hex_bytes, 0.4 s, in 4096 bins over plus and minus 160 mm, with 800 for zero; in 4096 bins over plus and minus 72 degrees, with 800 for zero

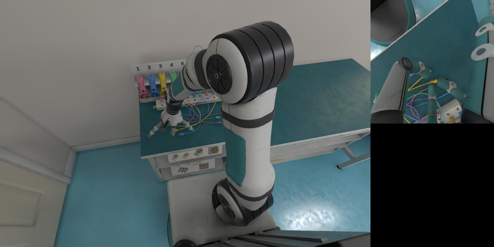R -77 694 442, -14 99 -1, -22 -2 98, 21, tips 0 -19 133, 113 -37 129, 11 15 132, -11 15 133, -113 -37 129. Base. Head -10 56. Camera 756, 0 83 56, 100 0 0

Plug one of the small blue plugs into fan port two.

52270377580C74890FDD3800800800800800800800800800800800800800800800800800800800800
